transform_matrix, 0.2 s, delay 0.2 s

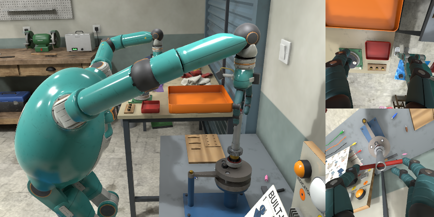R 625 -323 363, 0 0 -100, 45 89 1, 82, tips 0 -54 145, 12 57 146, -12 35 146. L 362 499 252, 1 0 -100, 0 -100 0, 126, tips 0 75 145, 12 -74 147, -12 -74 147. Base. Camera 390 -1140 726, -1 92 -38, 100 0 -2
right matrix: -0.891 0.454 0.005 0.625 0.454 0.891 0.005 -0.323 -0.002 0.007 -1.000 0.363; gripper: 0.082; thumb: 0.000 -0.054 0.145; index: 0.012 0.057 0.146; middle: -0.012 0.035 0.146
left matrix: 1.000 0.002 0.009 0.362 0.002 -1.000 -0.005 0.499 0.009 0.005 -1.000 0.252; gripper: 0.126; thumb: 0.000 0.075 0.145; index: 0.012 -0.074 0.147; middle: -0.012 -0.074 0.147
base: 0.000 0.000 0.000

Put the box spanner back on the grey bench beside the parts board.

right matrix: -0.890 0.457 0.007 0.624 0.457 0.889 0.010 -0.322 -0.002 0.012 -1.000 0.373; gripper: 0.067; thumb: 0.000 -0.038 0.145; index: 0.012 0.036 0.147; middle: -0.012 0.034 0.146
